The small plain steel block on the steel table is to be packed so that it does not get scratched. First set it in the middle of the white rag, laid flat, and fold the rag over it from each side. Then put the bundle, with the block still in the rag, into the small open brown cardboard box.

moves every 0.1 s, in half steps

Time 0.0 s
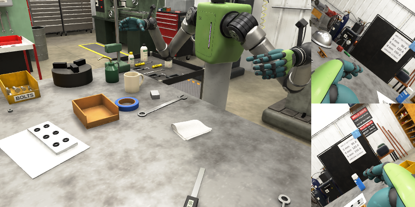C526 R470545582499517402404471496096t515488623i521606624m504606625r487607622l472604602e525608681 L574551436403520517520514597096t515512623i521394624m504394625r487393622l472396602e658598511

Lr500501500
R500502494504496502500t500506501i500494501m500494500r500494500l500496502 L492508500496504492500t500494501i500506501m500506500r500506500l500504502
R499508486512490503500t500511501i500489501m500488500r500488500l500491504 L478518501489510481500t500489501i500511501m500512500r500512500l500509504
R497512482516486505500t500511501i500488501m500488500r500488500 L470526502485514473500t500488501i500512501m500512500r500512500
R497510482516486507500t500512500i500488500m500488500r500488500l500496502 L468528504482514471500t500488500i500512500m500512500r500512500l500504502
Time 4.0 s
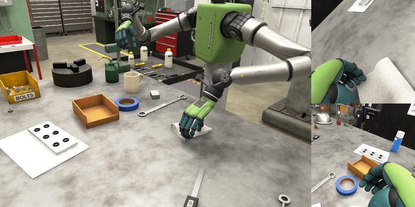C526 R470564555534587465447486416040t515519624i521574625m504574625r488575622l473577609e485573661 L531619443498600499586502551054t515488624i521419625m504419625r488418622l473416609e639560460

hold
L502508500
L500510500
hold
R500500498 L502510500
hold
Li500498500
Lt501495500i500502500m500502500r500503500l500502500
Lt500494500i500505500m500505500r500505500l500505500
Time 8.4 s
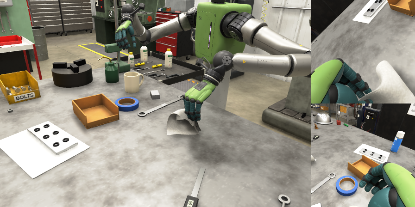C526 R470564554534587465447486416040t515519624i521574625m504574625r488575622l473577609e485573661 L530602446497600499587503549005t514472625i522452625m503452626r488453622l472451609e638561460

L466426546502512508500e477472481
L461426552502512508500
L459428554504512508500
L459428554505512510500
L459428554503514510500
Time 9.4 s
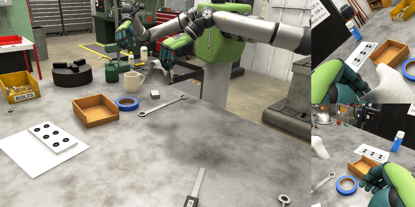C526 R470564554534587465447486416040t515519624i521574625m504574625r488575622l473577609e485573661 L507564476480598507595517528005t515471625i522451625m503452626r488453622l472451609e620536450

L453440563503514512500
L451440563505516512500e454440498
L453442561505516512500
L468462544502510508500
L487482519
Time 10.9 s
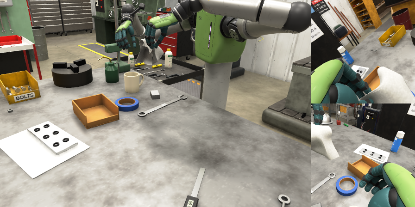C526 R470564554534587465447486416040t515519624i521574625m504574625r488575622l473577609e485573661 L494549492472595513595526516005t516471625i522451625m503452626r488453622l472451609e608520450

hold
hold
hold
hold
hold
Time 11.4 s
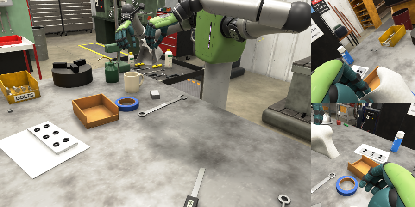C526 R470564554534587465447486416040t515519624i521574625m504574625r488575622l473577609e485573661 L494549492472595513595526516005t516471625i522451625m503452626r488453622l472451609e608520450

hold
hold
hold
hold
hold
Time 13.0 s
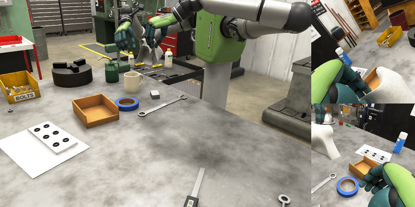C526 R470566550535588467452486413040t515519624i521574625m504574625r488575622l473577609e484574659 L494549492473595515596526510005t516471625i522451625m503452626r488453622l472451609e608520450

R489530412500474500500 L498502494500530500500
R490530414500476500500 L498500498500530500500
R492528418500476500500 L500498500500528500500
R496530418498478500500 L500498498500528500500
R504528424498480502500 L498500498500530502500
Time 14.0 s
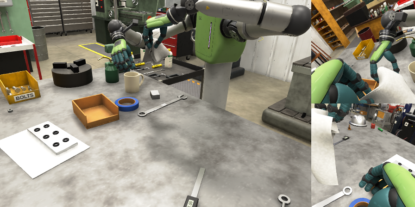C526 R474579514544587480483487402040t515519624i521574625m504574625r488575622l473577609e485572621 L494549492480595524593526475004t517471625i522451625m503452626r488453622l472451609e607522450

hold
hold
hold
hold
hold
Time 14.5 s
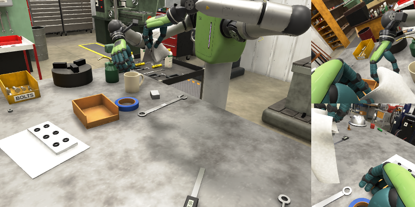C526 R474579514544587480482486403040t515519624i521574625m504574625r488575622l473577609e485572621 L494549492480595524593526475004t517471625i522451625m503452626r488453622l472451609e607522450

hold
hold
L500500500500502500500
hold
hold
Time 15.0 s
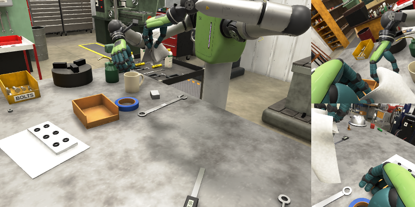C526 R474579514544587480482486403040t515519624i521574625m504574625r488575622l473577609e485572621 L494549492480595524593526474004t517471625i522451625m503452626r488453622l472451609e607522450

R520488497500490500500
R540476492500482500500
R542470492498484500500 L500500500
R536474496500490500500
R530478500500496500500
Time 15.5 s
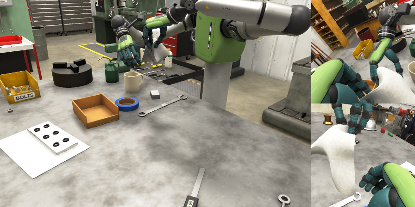C526 R483573513546588485493486401040t515519624i521574625m504574625r488575622l473577609e485571618 L494549492480595524593526474004t517471625i522451625m503452626r488453622l472451609e607522450

R528478501
R526478503
R524480503
R514488501
R506496500
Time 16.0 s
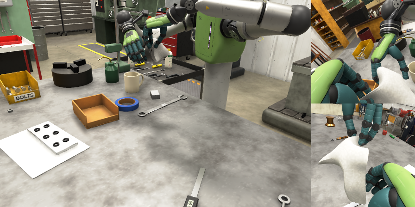C526 R488569514546588484493486401040t515519624i521574625m504574625r488575622l473577609e485570618 L494549492480595524593526474004t517471625i522451625m503452626r488453622l472451609e607522450

hold
R500500500
hold
Rt500501500i500499500m500498500r500498500l500498500
Rt500504500i500496500m500495500r500495500l500495500
Rm500495500r500495500l500495500
Rt500504500i500496500m500495500r500495500l500495500
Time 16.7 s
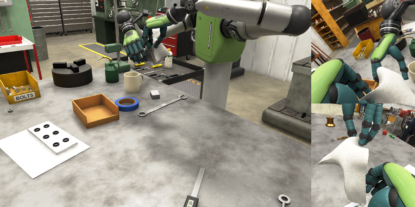C526 R488569514546588484493486401033t515522624i521571625m504570625r488571622l472573609e485570618 L494549492480595524593526474004t517471625i522451625m503452626r488453622l472451609e607522450

Rt500504500i500496500m500495500r500495500l500495500
Rt500504500i500496500m500495500r500495500l500495500
Rt500504500i500496500m500495500r500495500l500495500
Rt500504500i500496500m500495500r500495500l500495500
Rt500504500i500496500m500495500r500495500l500495500
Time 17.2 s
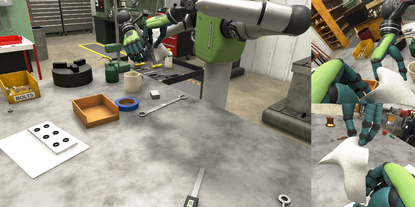C526 R488569514546588484493486401021t515528624i521565625m504562625r488563622l472565609e485570618 L494549492480595524593526474004t517471625i522451625m503452626r488453622l472451609e607522450

Rt500505500i500496500m500495500r500494500l500495500
Rt500505500i500496500m500495500r500494500l500495500
Rt500505500i500496500m500495500r500494500l500495500
Rt500505500i500496500m500495500r500494500l500495500
Rt500505500i500496500m500495500r500495500l500495500
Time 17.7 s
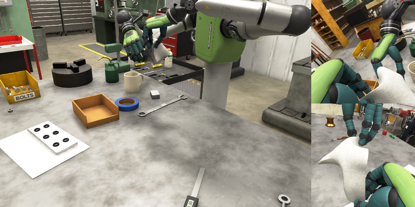C526 R488569514546588484493486401006t515535624i521558625m504554626r488554622l472557609e485570618 L494549492480595524593526474004t517471625i522451625m503452626r488453622l472451609e607522450

Rt500505500i500496500m500495500r500494500l500495500
Rt499505500i500496500m500494500r500495500l501495500
Rt500505500i500495500l501495500
Rt500508499i500494500
Rt500504499i500493499
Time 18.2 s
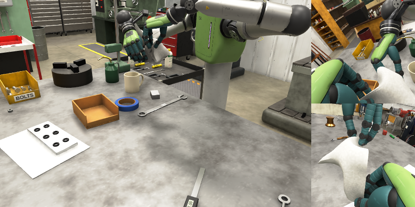C526 R488569514546588484493486401000t515537626i521554627m504550627r488547622l473549609e485570618 L494549492480595524593526474004t517471625i522451625m503452626r488453622l472451609e607522450

Rt500505498
Rt500511497m500495498
Rt501516495i499494497m500494497
Rt501519494i499493497
Ri499492497
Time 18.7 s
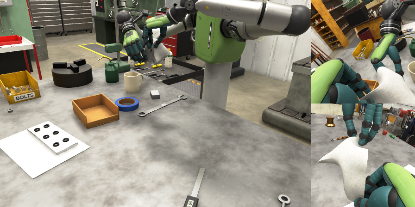C526 R488569514546588484493486401000t515537626i521552626m503549627r488547622l473549609e485570618 L494549492480595524593526474004t517471625i522451625m503452626r488453622l472451609e607522450

hold
hold
hold
hold
hold
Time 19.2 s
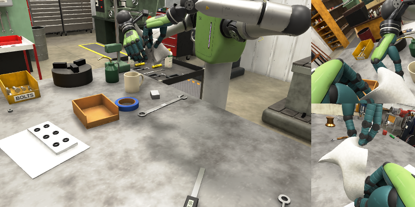C526 R488569514546587484493486401000t515537626i521552626m503549627r488547622l473549609e485570618 L494549492480595524593526474004t517471625i522451625m503452626r488453622l472451609e607522450

hold
hold
hold
Lt499487496i499504498m500500498r499495501l499496501
Lt498499499i500487502m500487501r499483501l498484502
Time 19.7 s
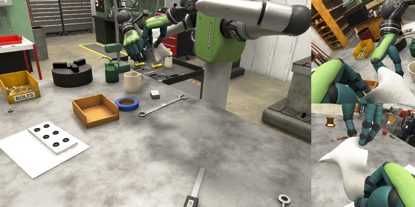C526 R488569514546588484493486401000t515537626i521552626m503549627r488547622l473549609e485570618 L494549492480595524593526474006t517470625i521449626m503450626r487450623l471448610e607522450

Lt498510499i500478501m500477500r499472501l499477500
Lt498513500i499477500m501474501r500481499l502477499
Lt499511500i499484498m501484498r501491498l502487498
Li500493499m501493499r501495499l502493499
Lm500499499
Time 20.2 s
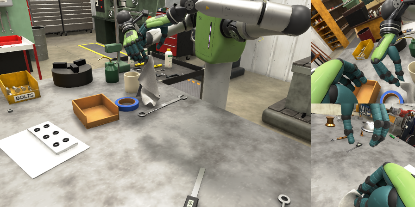C526 R488569514546588484493486401000t515537626i521552626m503549627r488547622l473549609e485570618 L494549492480595524593526474044t515483624i521424625m504423625r487425622l473422609e607522450

hold
hold
hold
hold
R502484494503506514500 L516488465
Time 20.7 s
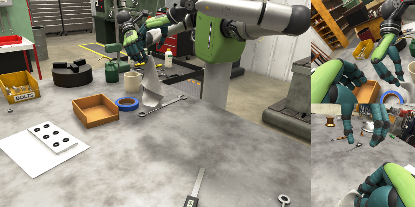C526 R488568514545588485493486401000t515537626i521552626m503549627r488547622l473549609e485570618 L494548491480595524593526474044t515483624i521424625m504424625r487424622l473421609e607522450

R501466488503512528500 L532476430
R505460484504512532500 L540474416
R503462486506512532500 L536484420
R501462486506514534500e489444491 L532506428500502504500
R503462486506514534500e491442488 L531532434503504510500
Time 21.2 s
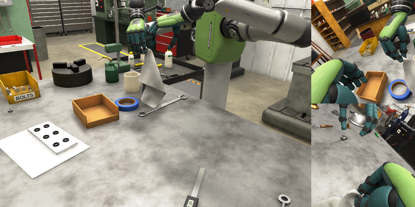C526 R487558510514598485484487402000t515537626i521553626m503549627r488547622l473549609e482558616 L504546470478594525592529473044t515483624i521424625m504424625r487424622l473421609e616531450

R503464486506514532500 L527558441505506514500
R503464484504514532500 L523574445505508516500
R503464484504512534500 L523578449505508516500
R503464486506512534500 L523580449507508518500
R503464484506514534500 L523582447507508518500
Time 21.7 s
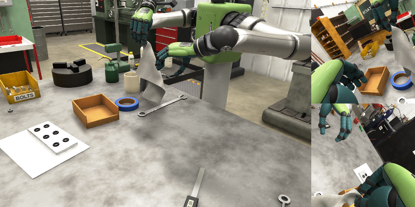C526 R487549506481598490476485404000t515537626i521553626m503549627r488547622l473549609e482543610 L510566455466588533584544469044t515483624i521424625m504424625r487424622l473421609e626545452

R505466484506514532500e509432478 L523580447505506518500e514516505
R503466484506512532500e511418483 L523580449505506518500e506510504
R503466484504512532500e517416483 L522574453505506516500e496508498
R503466484504514532500e523418481 L512544469503504510500e492506498
R503468486504514532500e527424479 L503516490
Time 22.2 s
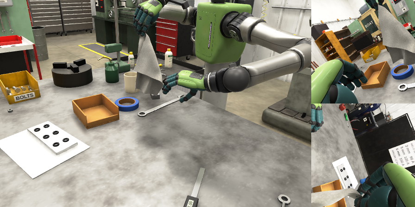C526 R486539502452587498469481407000t515537626i521553626m503549627r488547622l473549609e486523605 L515582444457582538576556467044t515483624i521424625m504424625r487424622l473421609e627548453

R502480492503508520500e519454485
hold
hold
hold
hold
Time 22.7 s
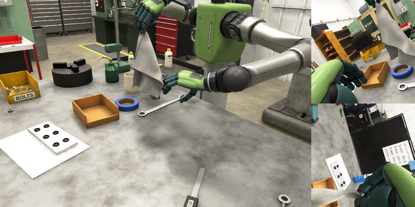C526 R486537501446584500468480407000t515537626i521553626m503549627r488547622l473549609e488517603 L515582445457582538576556467044t515483624i521424625m504424625r487424622l473421609e627548453

hold
hold
hold
hold
hold
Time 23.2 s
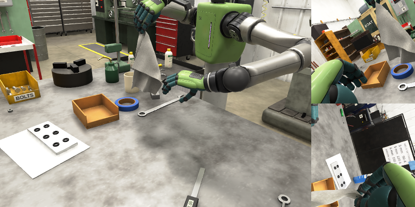C526 R486538501447585500468480407000t515537626i521553626m503549627r488547622l473549609e488517603 L515582445457582538576555467044t515483624i521424625m504424625r487424622l473421609e627548453

hold
hold
hold
hold
hold
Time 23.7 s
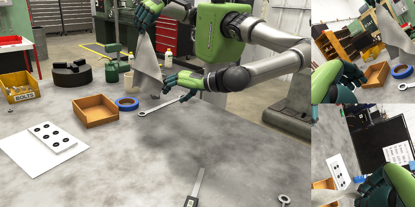C526 R486538501447585500468480407000t515537626i521553626m503549627r488547622l473549609e488517603 L515582445457582538576555467044t515483624i521424625m504424625r487424622l473421609e627548453

hold
hold
hold
hold
hold
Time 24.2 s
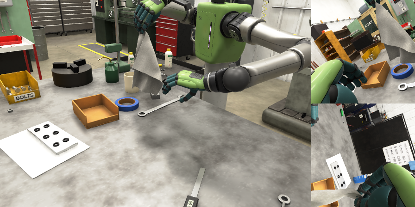C526 R486538501447585500468480407000t515537626i521553626m503549627r488547622l473549609e488517603 L515582445457582538576555467044t515483624i521424625m504424625r487424622l473421609e627548453

hold
hold
hold
hold
hold
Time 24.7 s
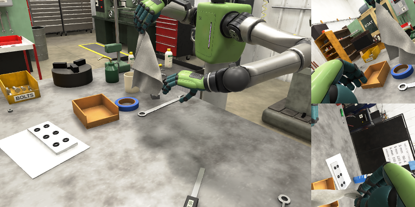C526 R486538501447585500468480407000t515537626i521553626m503549627r488547622l473549609e488517603 L515582445457582538576555467044t515483624i521424625m504424625r487424622l473421609e627548453

hold
hold
hold
hold
hold
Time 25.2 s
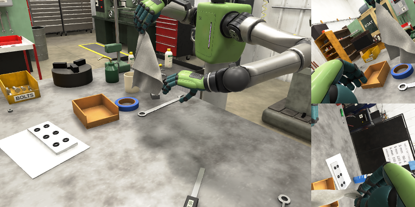C526 R486538501447585500468480407000t515537626i521553626m503549627r488547622l473549609e488517603 L515582445457582538576555467044t515483624i521424625m504424625r487424622l473421609e627548453

hold
hold
hold
hold
hold
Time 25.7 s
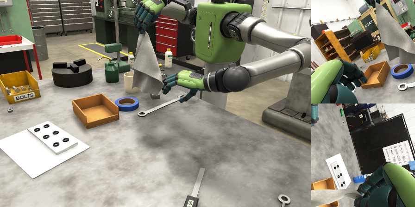C526 R486538501447585500468480407000t515537626i521553626m503549627r488547622l473549609e488517603 L515582445457582538576555467044t515483624i521424625m504424625r487424622l473421609e627548453

hold
hold
hold
hold
hold
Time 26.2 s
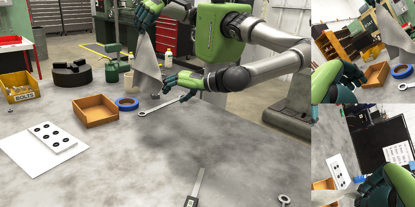C526 R486538501447585500468480407000t515537626i521553626m503549627r488547622l473549609e488517603 L515582445457582538576555467044t515483624i521424625m504424625r487424622l473421609e627548453

hold
hold
hold
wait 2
R502500500500498502500 L498498502500502498500t500499500r500501500
R504500498501492510500e502482508 L485490517503504486500t500496500i500502500m500501500r500502500l500502500
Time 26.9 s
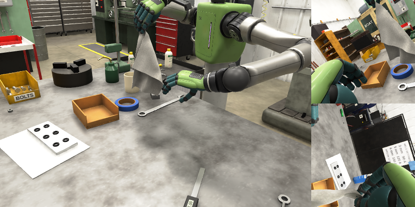C526 R486538501446584500469480407000t515537626i521553626m503549627r488547622l473549609e488517603 L515582445458582538576555466044t515483624i521424625m504424625r487424622l473421609e626547453

R506500498503484520500e503464516 L472480530505506472500t501487498i500507499m500503499
R508502498503480526500e505458520 L464476538504508466500t500496500i500502500m500501500
R510502497501478526500e505462520 L464474538506508466500t500503500i500499500m500501500
R508502498501478524500e501476518 L466474536506508466500t499506501
R506502498503480524500 L464474536506508466500e430438496
